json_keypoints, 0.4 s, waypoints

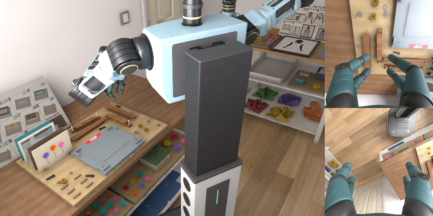R 341 -370 424, 0 0 -100, 0 100 0, 112, tips 19 -66 131, 19 66 131, -19 66 131, -19 -66 131. L 490 187 192, 0 0 -100, -49 87 0, 37, tips 19 27 131, 19 -27 131, -19 -27 131, -19 26 131. Base. Camera -734 470 904, 76 -34 -55, -43 -90 -4
{"right": {"points": [341.7, -370.3, 544.3, 341.5, -435.9, 424.1, 341.5, -304.2, 424.4], "thumb": [18.6, -65.9, 131.1], "index": [18.6, 65.8, 131.2], "middle": [-18.6, 65.8, 131.2], "ring": [-18.6, -65.8, 131.2]}, "left": {"points": [490.3, 187.5, 312.0, 476.1, 211.8, 191.9, 504.3, 162.2, 192.1], "thumb": [18.6, 26.7, 131.3], "index": [18.6, -26.5, 131.3], "middle": [-18.6, -26.5, 131.3], "ring": [-18.6, 26.4, 131.2]}, "base": [0.0, 0.0, 0.000]}

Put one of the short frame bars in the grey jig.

{"right": {"points": [341.6, -370.4, 544.2, 341.5, -436.1, 424.1, 341.5, -304.4, 424.3], "thumb": [18.6, -65.8, 131.2], "index": [18.6, 65.7, 131.2], "middle": [-18.6, 65.7, 131.2], "ring": [-18.6, -65.7, 131.2]}, "left": {"points": [481.4, 182.3, 158.6, 466.8, 207.8, 38.8, 495.4, 158.6, 38.4], "thumb": [18.6, 26.8, 131.3], "index": [18.6, -26.6, 131.5], "middle": [-18.6, -26.6, 131.5], "ring": [-18.6, 26.6, 131.4]}, "base": [-0.1, 0.1, 0.000]}
